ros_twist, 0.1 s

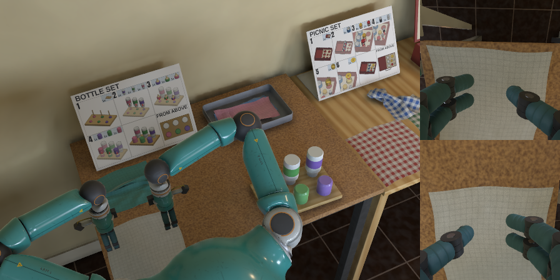R 372 10 117, 0 -1 -100, -100 7 0, 34, tips 0 -26 146, 12 25 147, -12 25 147. L 384 197 118, 0 0 -100, 100 -7 0, 34, tips 0 26 145, 12 -25 147, -12 -25 146. Base. Camera -505 199 1405, 63 -26 -73, -43 -90 -6

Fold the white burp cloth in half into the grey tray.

right_twist: {linear: {x: -0.004, y: 0.000, z: -0.058}, angular: {x: 0.00, y: 0.00, z: 0.00}}
right_gripper: {position: 0.034}
right_thumb: {thumb_x: 0.000, thumb_y: 0.000, thumb_z: 0.000}
right_index: {index_x: 0.000, index_y: 0.000, index_z: 0.000}
right_middle: {middle_x: 0.000, middle_y: 0.000, middle_z: 0.000}
left_twist: {linear: {x: 0.002, y: -0.008, z: -0.058}, angular: {x: 0.00, y: 0.00, z: 0.00}}
left_gripper: {position: 0.034}
left_thumb: {thumb_x: 0.000, thumb_y: 0.000, thumb_z: 0.000}
left_index: {index_x: 0.000, index_y: 0.000, index_z: 0.000}
left_middle: {middle_x: 0.000, middle_y: 0.000, middle_z: 0.000}
cmd_vel: {linear: {x: 0.000, y: 0.000}, angular: {z: 0.00}}
